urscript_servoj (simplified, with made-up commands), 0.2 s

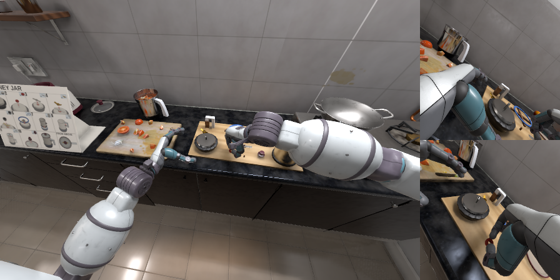R joints 93 44 -80 124 43 -70 53, 627 -18 47, 0 0 -100, 87 48 0, 5, tips 24 39 133, 27 74 135, 9 55 84. L joints 10 27 -1 133 23 -31 77, 607 185 71, 55 -78 -30, -83 -54 -13, 119, tips 21 26 145, 30 -143 146, 6 -143 147. Torso joints 441. Base. Head 10 47. Camera 213 13 546, 67 12 -73, 17 -99 0
right: servoj([1.6225, 0.7635, -1.3876, 2.1655, 0.7579, -1.2285, 0.9275])
right: rq_move(245)
right: set_thumb([0.024, 0.039, 0.133])
right: set_index([0.027, 0.074, 0.135])
right: set_middle([0.009, 0.055, 0.084])
left: servoj([0.1800, 0.4663, -0.0100, 2.3129, 0.4037, -0.5399, 1.3473])
left: rq_move(0)
left: set_thumb([0.021, 0.026, 0.145])
left: set_index([0.030, -0.143, 0.146])
left: set_middle([0.006, -0.143, 0.147])
set_torso([0.441])
set_base([0.000, 0.000, 0.0000])
set_head([0.1730, 0.8181])

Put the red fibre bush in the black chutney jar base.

right: servoj([1.6820, 0.6644, -1.3757, 2.1065, 0.8201, -1.2610, 0.9010])
right: rq_move(251)
right: set_thumb([0.024, 0.041, 0.132])
right: set_index([0.027, 0.073, 0.134])
right: set_middle([0.009, 0.055, 0.085])
left: servoj([0.1780, 0.4670, -0.0103, 2.3119, 0.4045, -0.5376, 1.3469])
left: set_thumb([0.021, 0.027, 0.145])
set_base([0.000, 0.000, -0.0001])
